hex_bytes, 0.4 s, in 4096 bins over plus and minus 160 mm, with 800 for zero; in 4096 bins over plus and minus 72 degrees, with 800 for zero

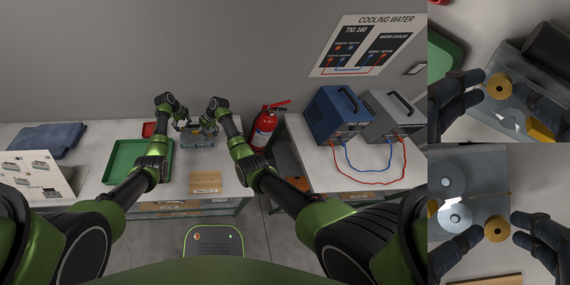R -22 755 542, 10 99 1, 99 -10 6, 27, tips 0 -23 144, 12 20 146, -12 21 146. L -190 752 591, -9 99 -5, 87 10 47, 27, tips 0 22 145, 12 -22 146, -12 -22 146. Base. Head 0 57. Camera 1720, 0 84 54, 100 0 0

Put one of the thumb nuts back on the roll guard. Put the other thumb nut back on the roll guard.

80A8028187F786B2EECC080080080080080080080080080080A80980A7F97AC45ECA28007FD7F2800800800800800800800800800800800
